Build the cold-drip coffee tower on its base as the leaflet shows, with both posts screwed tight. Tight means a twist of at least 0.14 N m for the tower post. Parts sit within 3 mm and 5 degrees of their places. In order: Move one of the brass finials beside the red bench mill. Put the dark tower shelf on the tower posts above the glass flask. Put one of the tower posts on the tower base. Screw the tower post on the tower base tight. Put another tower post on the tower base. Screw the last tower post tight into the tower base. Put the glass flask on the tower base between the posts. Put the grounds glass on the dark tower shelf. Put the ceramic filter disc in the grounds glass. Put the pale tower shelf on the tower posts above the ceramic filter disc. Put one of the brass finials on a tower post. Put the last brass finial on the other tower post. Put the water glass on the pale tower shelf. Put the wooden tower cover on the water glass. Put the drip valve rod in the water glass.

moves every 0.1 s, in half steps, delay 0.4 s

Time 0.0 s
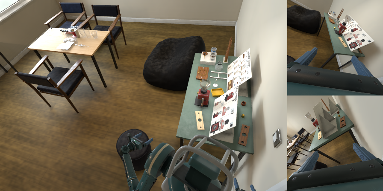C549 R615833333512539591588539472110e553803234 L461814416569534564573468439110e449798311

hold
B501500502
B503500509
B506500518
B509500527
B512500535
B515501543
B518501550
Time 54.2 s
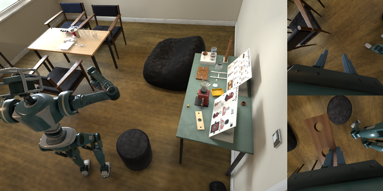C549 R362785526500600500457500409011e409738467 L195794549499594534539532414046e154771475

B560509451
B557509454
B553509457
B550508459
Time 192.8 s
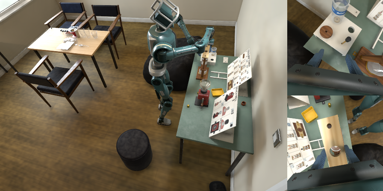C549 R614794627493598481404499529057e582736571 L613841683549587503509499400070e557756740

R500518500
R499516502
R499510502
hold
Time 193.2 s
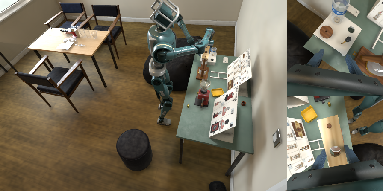C549 R614797627493598481404499529057e582737571 L613841683549587503509499400070e557756740

hold
R500502500500500500517
hold
hold
hold
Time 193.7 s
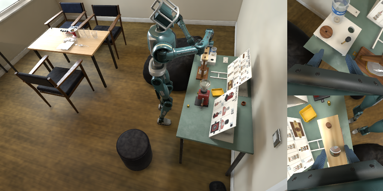C549 R613800628493598481404499529057e582739571 L613841683550587503509499400070e557756740

hold
hold
hold
hold
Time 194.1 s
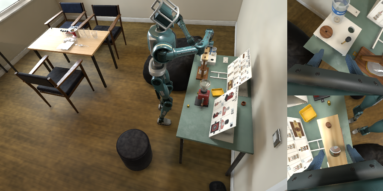C549 R613800628493598481404499529074e582739571 L613841683549587503509499400070e557756740

R500484500 L494504473500508500480
R498468495500496500500e501476494 L486508443500518500500
R494466473498490499500e502472470 L477512420500526500500
R488470449496482498500e503478444 L470512406498530499500
R486470424495474498500e499472423 L466514400499532497500
R486470408493470497500 L462514398501532498500e538534453
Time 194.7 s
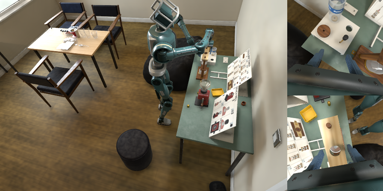C549 R613798628493598481404499529074e582739571 L612842679550587501504499400065e558757739

R487470400492468499500 L460514397500532500500e539532447
R493474398492468499500 L461512400498532499500e536530444
R495480397492468499500 L459514401498532499500
R497484398492468499500 L461510400498532499500
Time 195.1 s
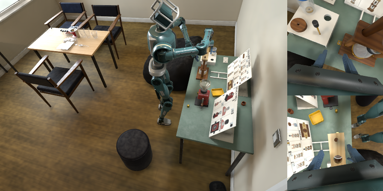C549 R611791614499597477401502513074e583732560 L605845658549586489481499402050e564764732

R502488398492468499500 L462512398500534500500
R504492397491468496500 L465512397500534500500
R507498396491468496500 L472510396500532500500
R508502398492470499500 L478510396498532499500
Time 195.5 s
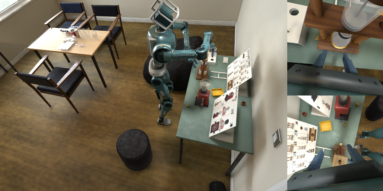C549 R610786592507596473401504488074e579727539 L596848636546586477457498409050e573771720

R510508397492470499500e443498427 L483510394498532499500
R510512399493468497500 L488510394500532500500
R509518401493468497500 L492508394500532500500
R509522401493468497500 L499508394498534499500
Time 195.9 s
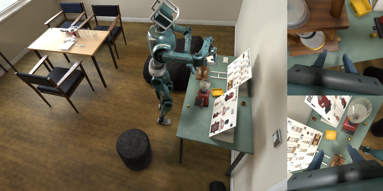C549 R611784566518594470408505461074e567726516 L589850610538586465434499425050e581777698

R506526402493468497500 L501510395498534499500
R503530405492468499500 L502510396498532499500
R498534405491468496500e424518455 L505512399498530499500
R494536405491468496500e421516461 L506512408500528500500
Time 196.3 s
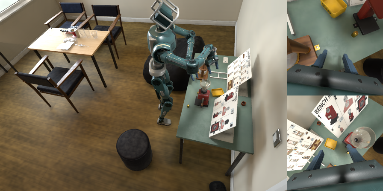C549 R614788546527592471419505442074e556727504 L587852589530585457419499441050e584777683

R489536412493468497500e424516469 L505510430500522500500
R486534417495470498500 L503510453498516499500
R485526434495478498500 L503504477
R485518454495484498500 L502502495500502500500
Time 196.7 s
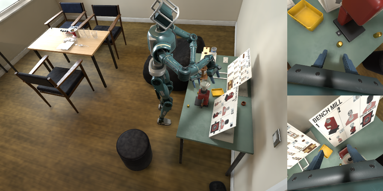C549 R614795525536589473436503423074e540732493 L588855566519585450407499463050e585775662

R493510477
hold
R500500500500500500500
hold
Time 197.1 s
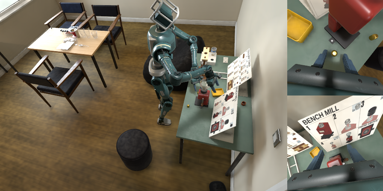C549 R611802508544587477454500411074e522736486 L589857557514585448404499472050e582773651

hold
hold
hold
L500516496
L501532492
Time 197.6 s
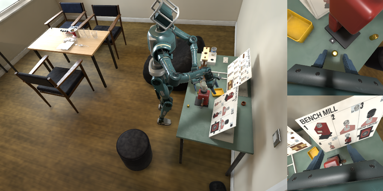C549 R611802507544587477455500411074e521736486 L589857557514585448404499472050e582773651

L500536489
L502534490
L501530492
L502522495
L502512496
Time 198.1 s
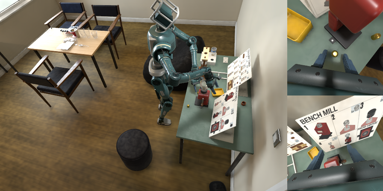C549 R611802507544587477454500411074e521736486 L589861556514585448404499472050e579776648

L501504498
L500500500
L500500500501500498460
L502500501501500498460
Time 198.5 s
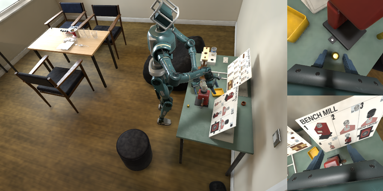C549 R611802507544587477454500411074e521736486 L589867554514585448404499472050e576778645

L500500500500500500460
L500500500500500500460
hold
hold
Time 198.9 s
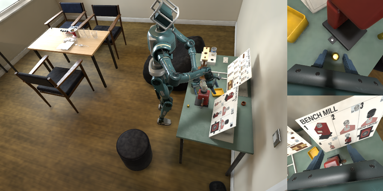C549 R611802507544587477454500411074e521736486 L590867554514585449404499472050e576779644

hold
hold
L500486500
L500474500
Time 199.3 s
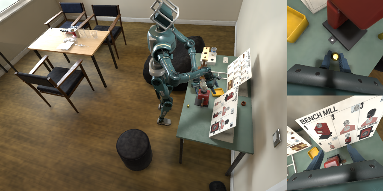C549 R611802507544587477454500411074e521736486 L590867554515585449404499472024e576779644

L502470501
L502474501
L500484500
hold
hold
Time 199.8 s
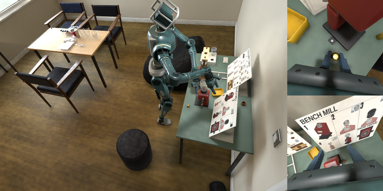C549 R611802507544587477454500411074e521736486 L590865554515585449404500472024e577777645

hold
L496488518500496500500
L494472539500492500500
L491456555500486500500
